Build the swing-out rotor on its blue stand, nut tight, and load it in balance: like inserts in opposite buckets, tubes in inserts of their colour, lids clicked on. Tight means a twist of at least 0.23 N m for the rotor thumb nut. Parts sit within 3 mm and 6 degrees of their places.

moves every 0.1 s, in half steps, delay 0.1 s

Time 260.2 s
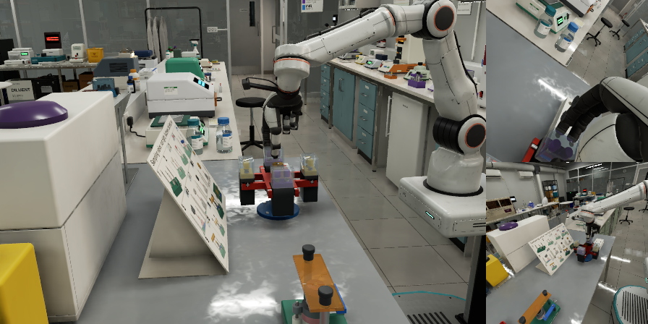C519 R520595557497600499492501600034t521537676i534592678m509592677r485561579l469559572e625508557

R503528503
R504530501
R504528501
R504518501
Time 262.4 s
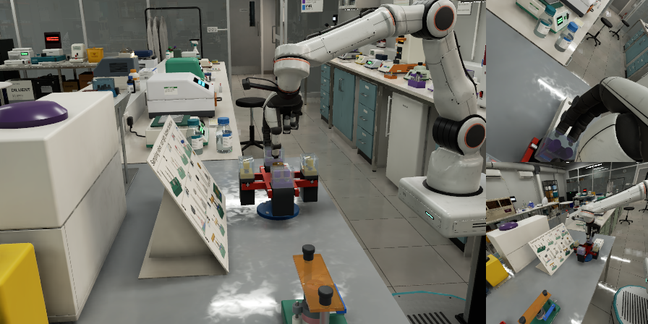C519 R520595557498600499492501600035t521536676i534592678m509592677r485561579l469559572e626508557

Rt503532490i498484495m499485494
Rt501511498i499495499m500495499
R503496503t500499500i500501500m500501500
R503494503t500499500i500501500m500501500
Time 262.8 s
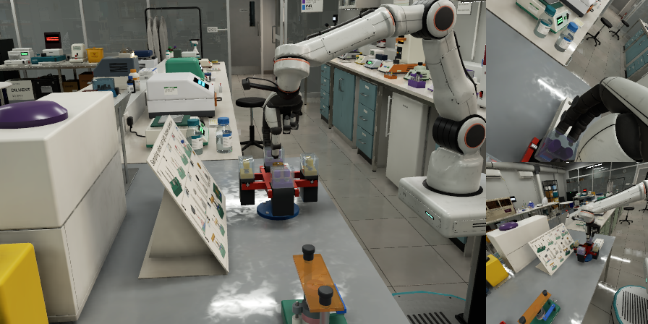C519 R520595557498600499492501600036t521535677i534593678m509593678r485561579l469559572e625508557

Rt500499500i500502500m500502500
R502494500t500499500i500502500m500502500
Rt500496500i500506500m500506500r500499502l500499502
Ri500506500m500506500r501496504
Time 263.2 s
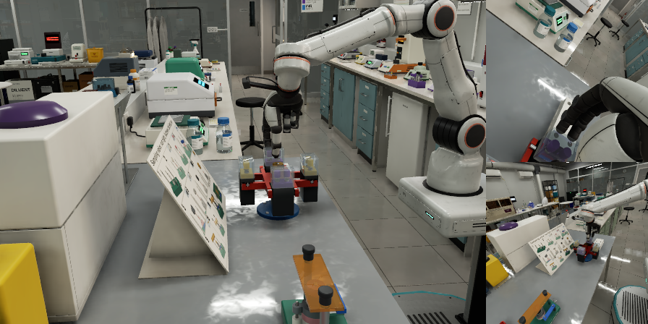C519 R520594557498600499492501600043t521532677i534597678m509597678r485560580l469559572e626508557

Rt500498500r500498508l501497507
Rr500499506l501498505
Rt500501500r500500504l502497505
R501494502t500499500i499503500m500502500r500500503l501498504
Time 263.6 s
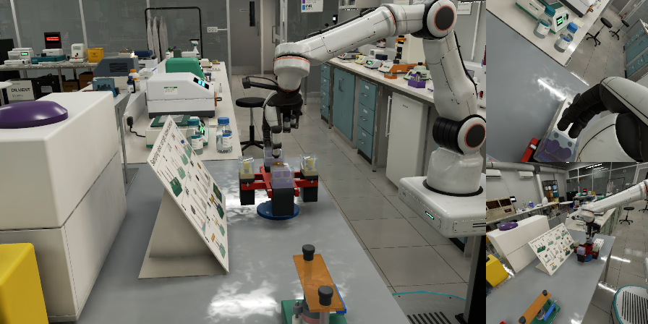C519 R520594557498600499492501600050t521530677i534601678m509601678r486558587l469556578e626508557

R504480501t500493500i499508500m500508500r500500503
R510460502t500490500i500510500m500510500r500500503l501500502
R528444503r500500503l501501502
R546436505r500500503
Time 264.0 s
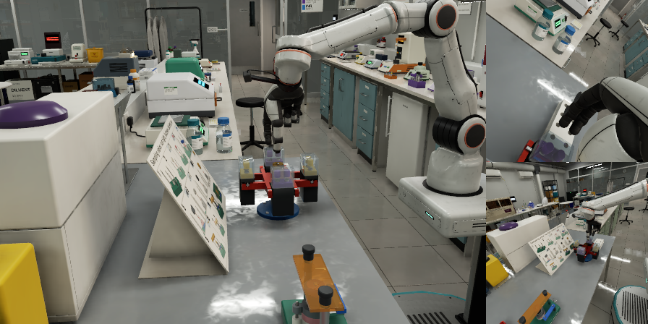C519 R522589558497600499492501600066t521523677i534610678m509610678r486557591l470554582e627507558

R562436507i500501500m500501500l500501502
R570442509
R572450507
R568456508
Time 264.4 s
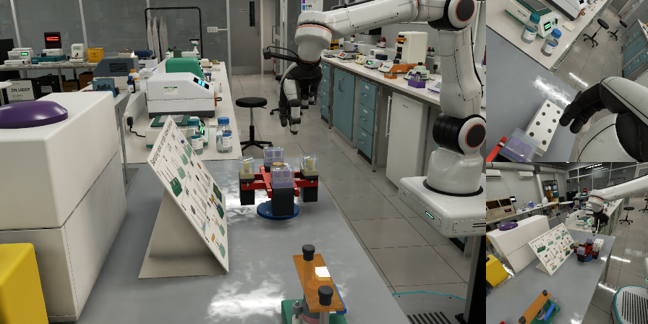C519 R535576559497600499492501600070t521521677i534612678m509612678r486557594l470555584e640503561

R556466507
R538478505
R520490503
hold
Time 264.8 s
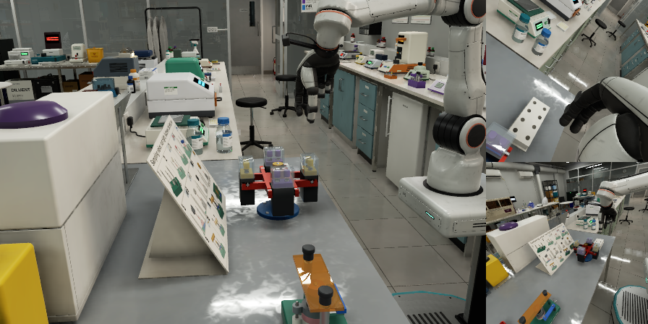C519 R545569560497600499492501600070t521521677i534612678m509612678r486557594l470555585e651501565

hold
hold
hold
hold
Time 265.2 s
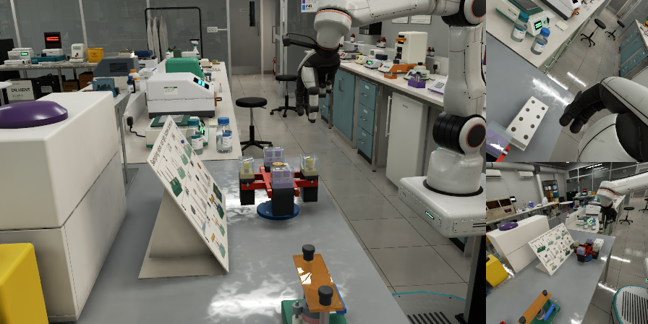C519 R545569560497600499492501600070t521521677i534612678m509612678r486557594l470555585e651500565

hold
R502498500
hold
hold
